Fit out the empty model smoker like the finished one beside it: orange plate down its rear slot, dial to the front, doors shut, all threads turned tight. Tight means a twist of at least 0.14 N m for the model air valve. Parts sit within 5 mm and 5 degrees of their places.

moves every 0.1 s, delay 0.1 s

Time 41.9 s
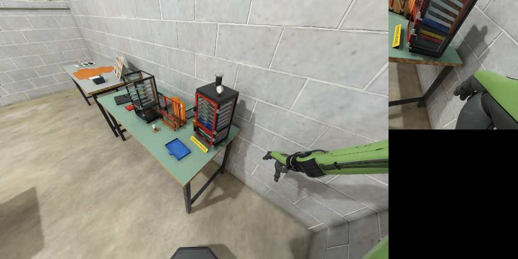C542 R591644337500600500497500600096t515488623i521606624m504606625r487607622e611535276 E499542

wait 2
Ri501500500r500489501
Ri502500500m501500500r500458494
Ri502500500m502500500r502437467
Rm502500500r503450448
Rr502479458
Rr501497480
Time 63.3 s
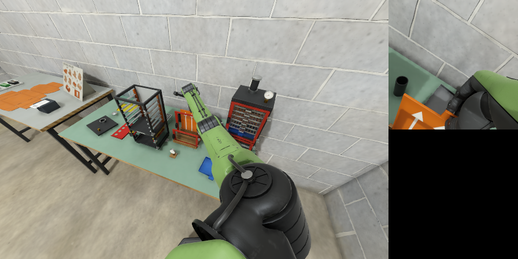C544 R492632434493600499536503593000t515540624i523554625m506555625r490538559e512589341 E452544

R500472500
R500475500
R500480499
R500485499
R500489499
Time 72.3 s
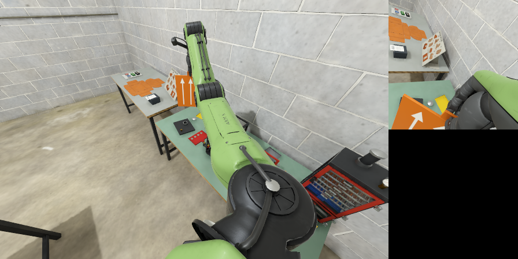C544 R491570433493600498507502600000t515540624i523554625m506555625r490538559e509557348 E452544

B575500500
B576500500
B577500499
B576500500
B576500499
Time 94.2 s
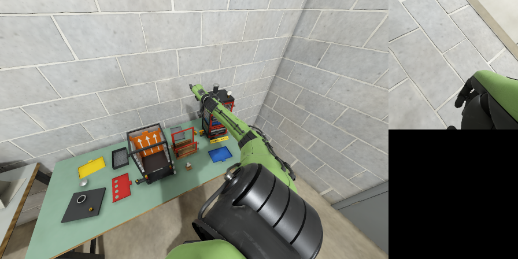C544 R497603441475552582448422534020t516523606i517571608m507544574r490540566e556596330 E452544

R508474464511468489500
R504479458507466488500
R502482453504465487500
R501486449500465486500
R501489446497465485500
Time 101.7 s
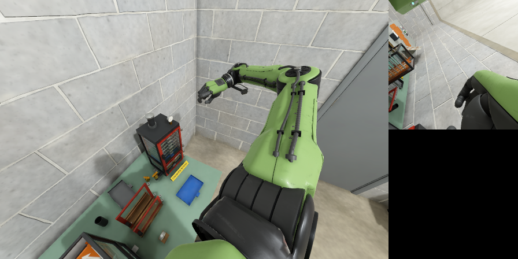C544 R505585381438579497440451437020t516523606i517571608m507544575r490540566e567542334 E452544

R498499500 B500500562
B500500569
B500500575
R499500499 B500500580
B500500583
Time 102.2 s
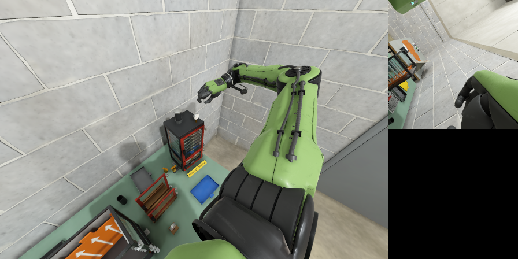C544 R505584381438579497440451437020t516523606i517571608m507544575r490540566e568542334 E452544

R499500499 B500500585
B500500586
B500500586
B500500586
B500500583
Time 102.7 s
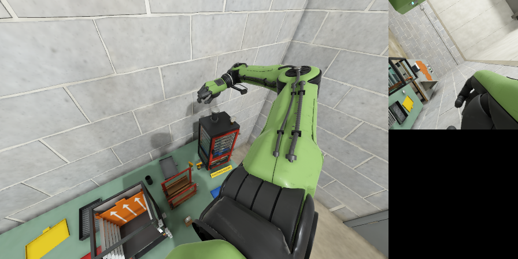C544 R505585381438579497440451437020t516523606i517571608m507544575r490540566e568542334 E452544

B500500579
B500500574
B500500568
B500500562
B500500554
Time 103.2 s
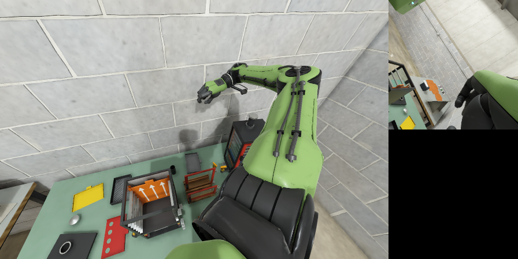C544 R505585381439579497440451437020t516523606i517571608m507544575r490540566e568542334 E452544

B500500546
R501500500 B500500536
B500500527
B500500517
R502499500
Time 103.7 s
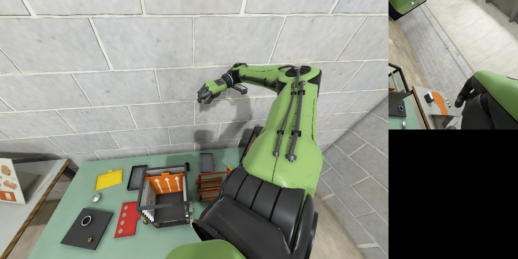C544 R505585381439579497440451437020t516523606i517571608m507544575r490540566e568542334 E452544

hold
hold
hold
hold
hold
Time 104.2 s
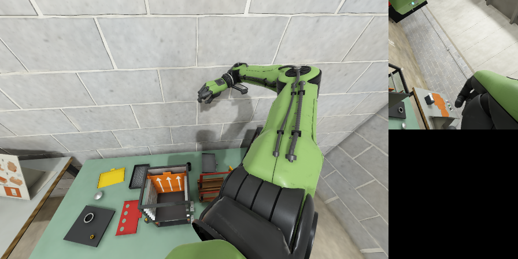C544 R505584381438579498440451437020t516523606i517571608m507544575r490540566e568542334 E452544

hold
R500502500
R500505500e500505500
R500508500e500509500
R500512500e500513500
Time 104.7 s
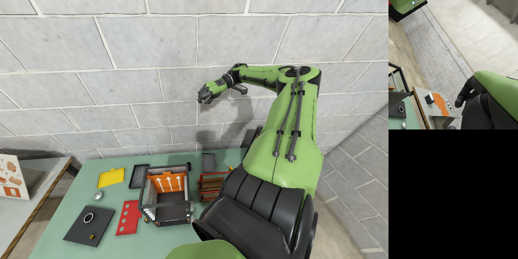C544 R505585381438579498440451437020t516523606i517571608m507544575r490540566e568541335 E452544

R500515500e500515500
R499519499e500519500
R499522500e500521500
R500525500e500524500
R500528500e500525500
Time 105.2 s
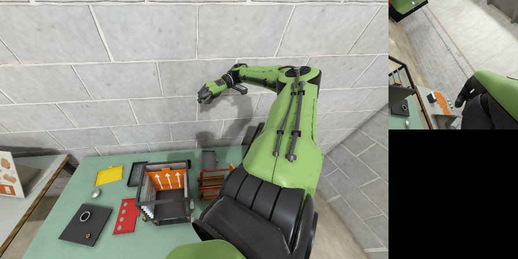C544 R505585381439579498440451437020t516523606i517571608m507544575r490540566e568541335 E452544

R500526500e500524500
R500524500e500523500
R500523500e500523500
R499523500e500523500
R499524500e500524500
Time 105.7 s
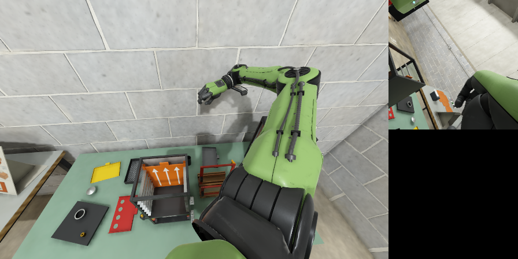C544 R506586381439579498440451437020t516523606i517571608m507544575r490540566e568541335 E452544

R500524500e500524500
R500524500e500524500
R500524500e500524500
R499524500e500524500
R499524500e500524500
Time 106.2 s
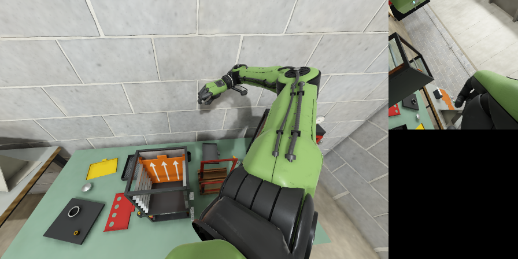C544 R505586381439579498440451437020t516523606i517571608m507544575r490540566e568541335 E452544

R500524500e500524500
R500523500e500523500
R500523500e500523500
R500524500e500523500
R500523500e500523500
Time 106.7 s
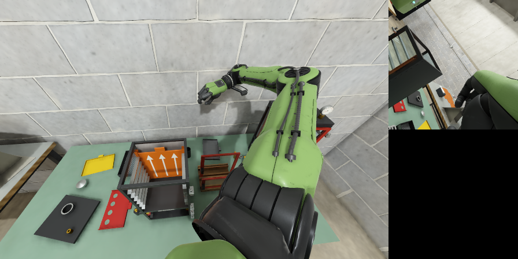C544 R505586381438579498440451437020t516523606i517571608m507544575r490540566e568541335 E452544

R500523500e500523500
R499523500e500523500
R499524500e500524500
R500524500e500524500
R500523500e500523500
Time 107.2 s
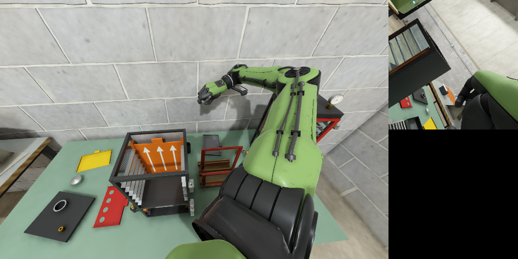C544 R505586381439579498440451437020t516523606i517571608m507544575r490540566e568541335 E452544

R500523500e500523500
R499524500e500523500
R499525500e500524500
R500524500e500524500
R500523500e500523500
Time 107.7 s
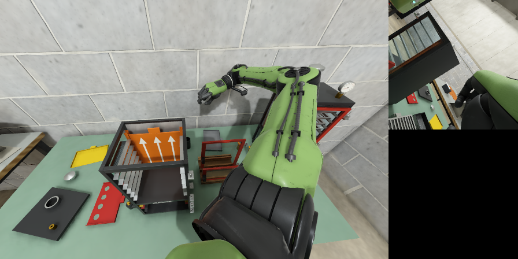C544 R505586381439579498440451437020t516523606i517571608m507544575r490540566e568541335 E452544

R500523500e500523500
R500523500e500523500
R500523500e500523500
R500523500e500523500
R499522500e500522500
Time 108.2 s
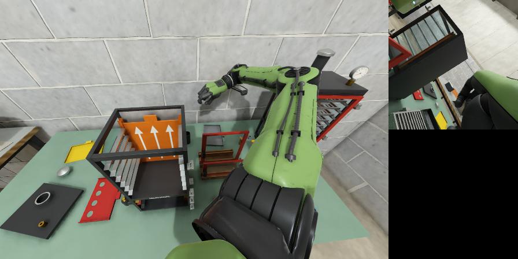C544 R506586381438579498440451437020t516523606i517571608m507544575r490540566e568541335 E452544

R499519500e500521500
R500515500e500518500
R500511500e500514500
R500508500e500509500
hold
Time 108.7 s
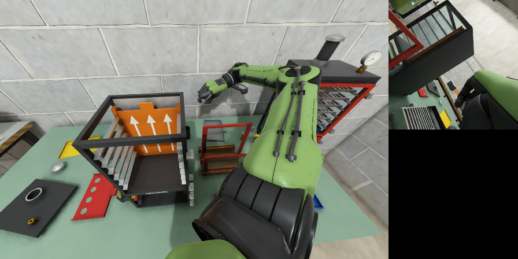C544 R505584381438579498440451437020t516523606i517571608m507544575r490540566e568541334 E452544

hold
R500502500
R503508502498503497500
R506515506496506495500
R510523509494509492500
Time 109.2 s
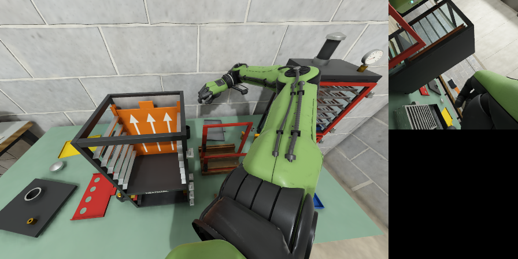C544 R506586382440580498437451439020t516523606i517571608m507544575r490540566e568542335 E452544

R514530511493511489500
R518533511492512488500
R519534511492513488500
R521533510493513487500
R523533510493513487500
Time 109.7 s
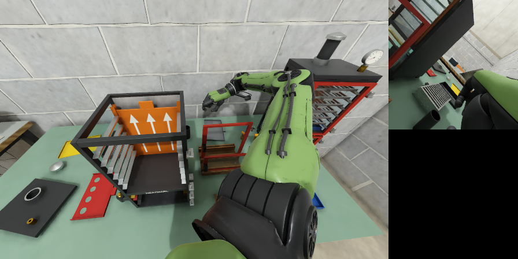C544 R515602387456590497418458460020t516523606i517571608m507544575r490540566e567545336 E452544

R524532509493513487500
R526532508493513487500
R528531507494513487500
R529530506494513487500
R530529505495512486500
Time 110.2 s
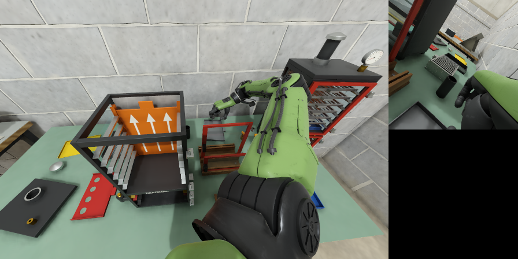C544 R529619391476597494404475484020t516523606i517571608m507544575r490540566e566548337 E452544

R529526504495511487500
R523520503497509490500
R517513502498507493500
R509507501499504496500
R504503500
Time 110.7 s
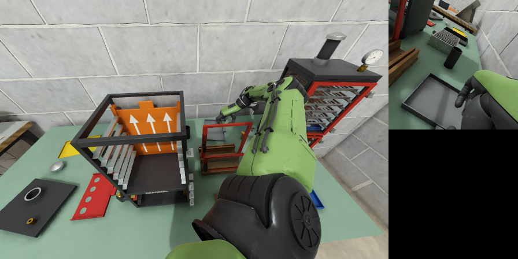C544 R542629392492599490400492502020t516523606i517571608m507544575r490540566e565551337 E452544

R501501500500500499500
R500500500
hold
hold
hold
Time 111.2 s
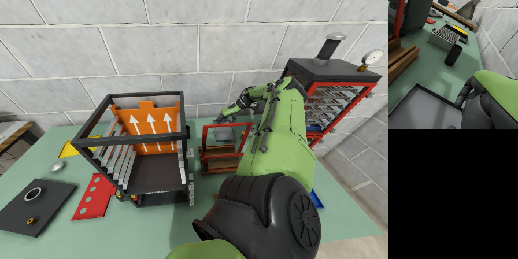C544 R542630392493599489400493502020t516523606i517571608m507544575r490540566e565551337 E452544

hold
R489495498499500503500t500494500i499507500
R477490495498499507500
R465484491497498511500i499505500
R461481489496497513500
R465482489497497511500
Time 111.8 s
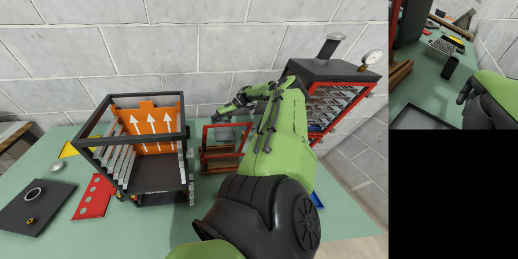C544 R532625390483597486402483501029t516517607i516577608m507544575r490540566e565550337 E452544

R475486491498497508500
R487492495499499505500
R495497498
hold
hold
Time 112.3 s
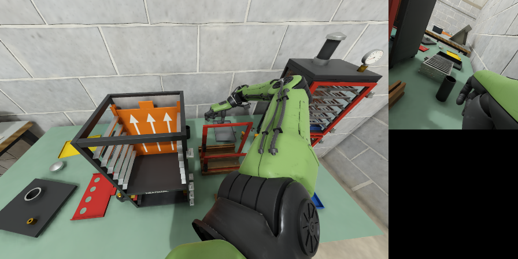C544 R522620387473595483404473499029t516517607i516577608m507544575r490540566e567549336 E452544

R500499500
R500496500
R500491500e500491500
R500485499e500485500
R500480499e500480500
R500475499e499476500
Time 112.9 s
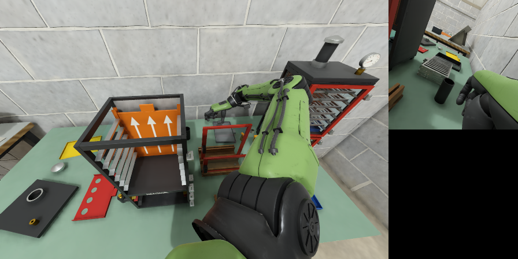C544 R522620387473595483404473499029t516517607i516577608m507544575r490540566e567549336 E452544

R500471499e499475501
R500470499e498474501
R500473499e499475501
R500474499e499476500
R500475499e500476500
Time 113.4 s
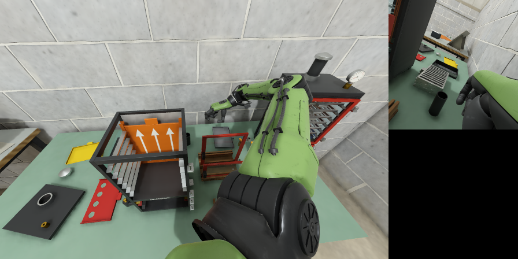C544 R523619387473595482404472499029t516517607i516577608m507544575r490540566e566549336 E452544

R500475499e499476500
R500476498e500476500
R500475498e499476500
R500476498e500476500
R500475499e499476500
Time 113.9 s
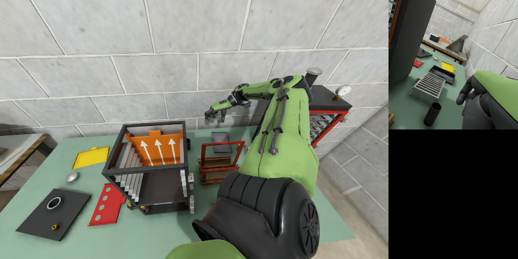C544 R523619387473595482404472499029t516517607i516577608m507544575r490540566e566549336 E452544

R500476499e500476500
R500476499e500476500
R499477498e500476500
R500479498e500477500
R500484499e500481500
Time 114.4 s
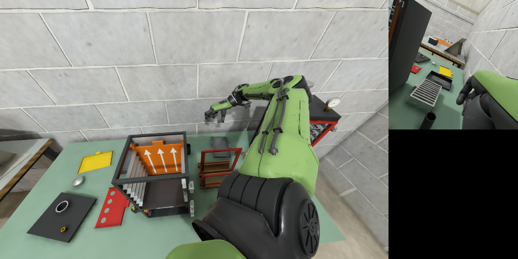C544 R523619387473595482404472499029t516517607i516577608m507544575r490540566e566549336 E452544

R500490499e500489500
Re500496500
hold
hold
hold
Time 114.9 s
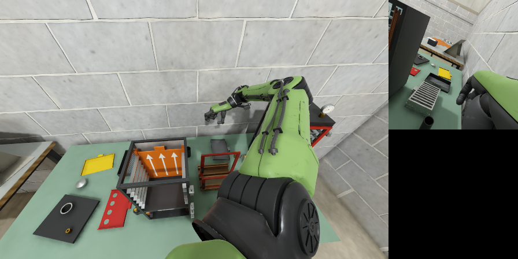C544 R523621387473595483404473499029t516517607i516577608m507544575r490540566e567549336 E452544

R492502505505502504500
R481504510511506509500
R467505515517510514500
R455501519522514517500
R446494520523516519500
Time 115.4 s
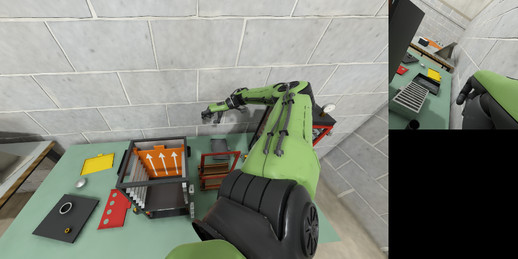C544 R515621391462593497407462501029t516517607i516577608m507544575r490540566e571553333 E452544

R441485518523517519500
R440477516520516518500
R441469513518516517500
R444461509516516516500
R448455504514515515500
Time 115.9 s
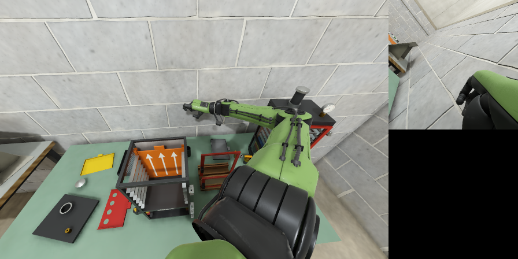C544 R486612401442570541425434506029t516517607i516577608m507544575r490540566e575573327 E452544

R453450499512514513500
R456447495510514513500
R461444492508513512500
R465443488507512512500
R470441484506510511500
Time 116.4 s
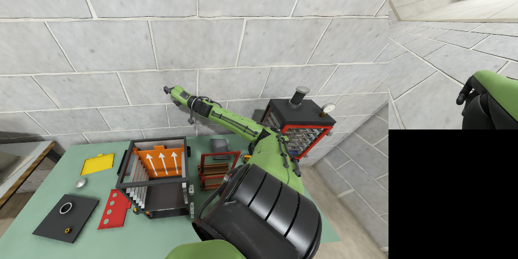C544 R463586401442546567444418509029t516517607i516577608m507544575r490540566e565592327 E452544

R475440480505509511500
R481438481504509510500
R488437486503508511500
R497437500503506512500
R506437514504504512500
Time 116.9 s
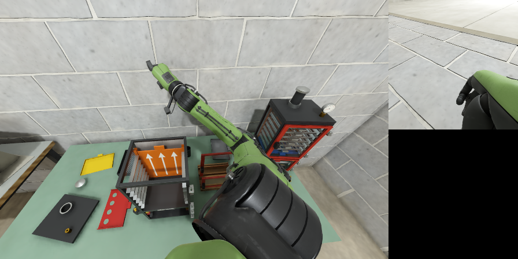C544 R452554393447530579462408510029t516517607i516577608m507544575r490540566e544603330 E452544

R512437521504503513500
R516437521504503514500
R519436519504502514500
R521437517504502513500
R524437515504502514500
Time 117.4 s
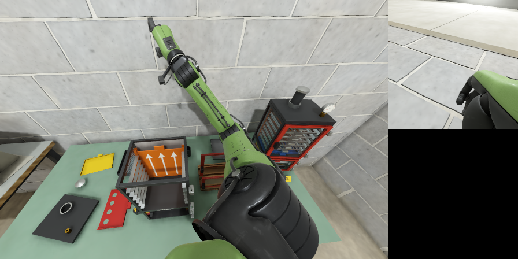C544 R458522401447513584485401506029t516517607i516577608m507544575r490540566e534593339 E452544

R527437513503502514500
R530438511503502514500
R532439508503501514500
R534440505504501514500
R531441499503500514500
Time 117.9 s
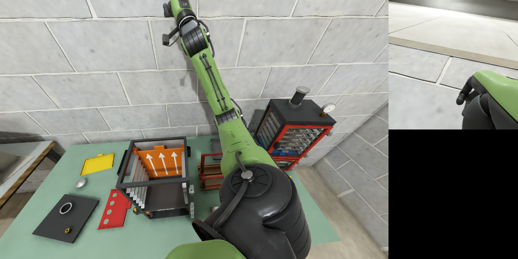C544 R472491408449495586509400500029t516517607i516577608m507544575r490540566e529580345 E452544

R513447484501497514500
R491453468499494512500
R476459455498492510500
R471464448498490508500
R474468445499490506500
